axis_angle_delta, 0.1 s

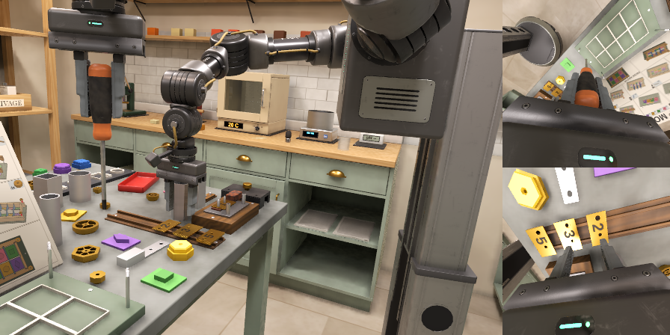R 479 53 62, 0 0 -100, 98 -21 0, 50. L 460 401 329, 0 0 -100, 93 37 0, 29. Base. Camera 161 867 388, 18 -95 -24, -98 -20 7

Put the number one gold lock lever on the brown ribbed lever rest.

right position: -3.8 -2.7 2.6; rotation: -0.58 0.74 -0.34 0.1
left position: 0.0 -0.1 0.1; rotation: 0.87 -0.50 0.05 0.1; gripper: 0.0
base: 0.0 0.0 0.0
